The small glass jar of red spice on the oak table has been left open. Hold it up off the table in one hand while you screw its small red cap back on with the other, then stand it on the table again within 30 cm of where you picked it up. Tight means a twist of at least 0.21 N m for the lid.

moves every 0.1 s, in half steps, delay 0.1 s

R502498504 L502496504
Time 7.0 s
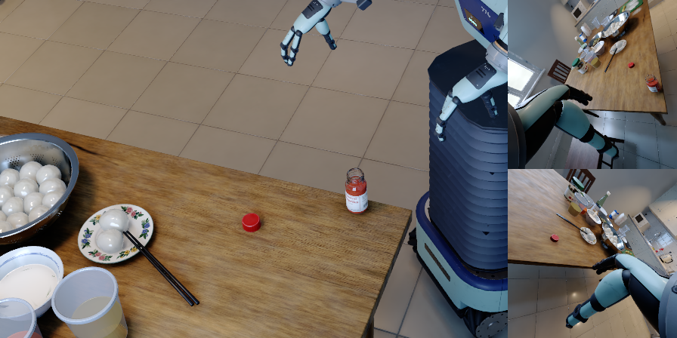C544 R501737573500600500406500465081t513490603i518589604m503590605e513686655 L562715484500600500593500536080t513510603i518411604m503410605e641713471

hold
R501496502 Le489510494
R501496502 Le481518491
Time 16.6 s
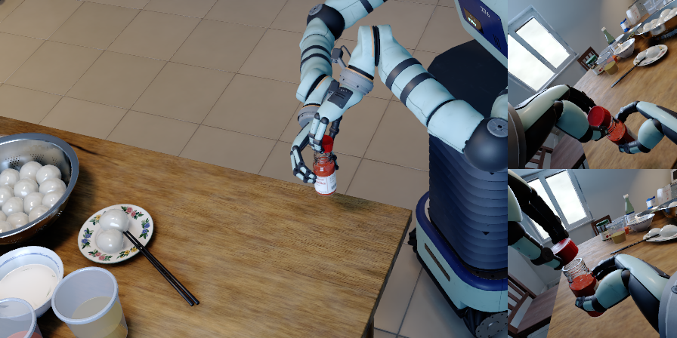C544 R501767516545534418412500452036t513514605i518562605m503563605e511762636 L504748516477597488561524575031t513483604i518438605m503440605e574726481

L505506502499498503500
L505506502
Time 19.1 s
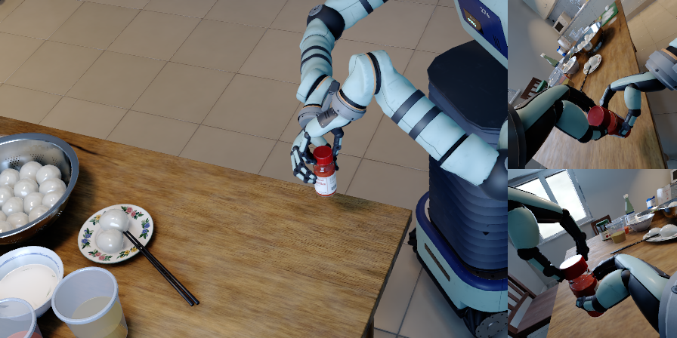C544 R501768516545534418412500452036t512514605i517562605m503563605e511762636 L502755515500600500600500500031t513482604i518438605m504440605e581746479

L499500503497606499500e482528519
L499500503499604498500
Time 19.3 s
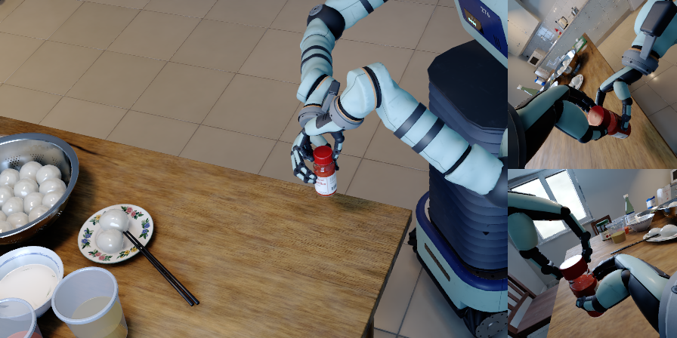C544 R501768516545534418412500452036t512514605i517562605m503563605e511762636 L502755515500600499595500470031t513482604i518438605m504440605e581747479

L501500502499606498500
L502498504499606498500e446480536
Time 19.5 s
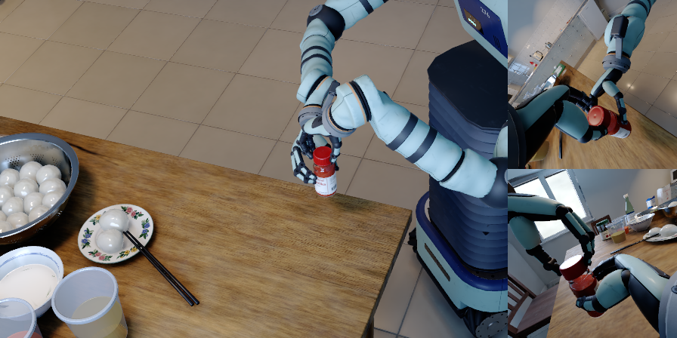C544 R501768516545534418412500452036t512514605i517562605m503563605e511762636 L502755515500600498569499428030t513482604i518438605m504440605e576747483

L501498506497602499500
L501498506497588499500
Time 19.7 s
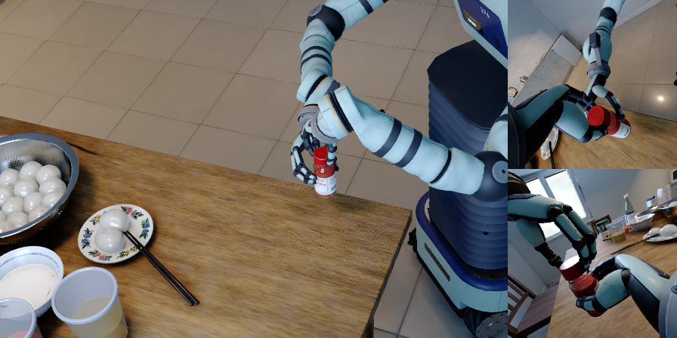C544 R501768516545534418412500452036t511514605i517562605m503563605e511762636 L502755515500600498536499407031t513482604i518438605m504440605e570744487

L502498504497568499500
L502498504498536501500
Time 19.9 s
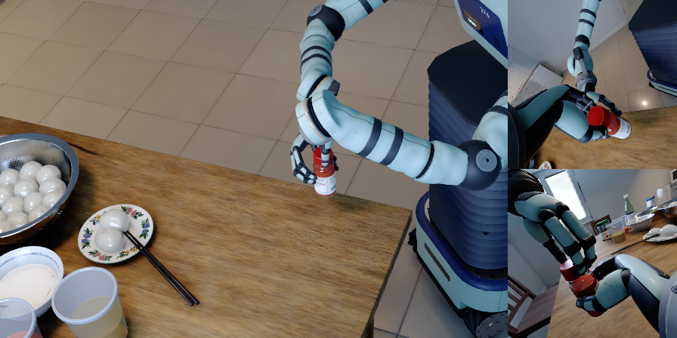C544 R501768516545534417412500452036t511514605i517562605m503563605e511762636 L502755515499600498505498400031t513482604i518438605m504440605e565740490

L503498503500512500500
L503498501
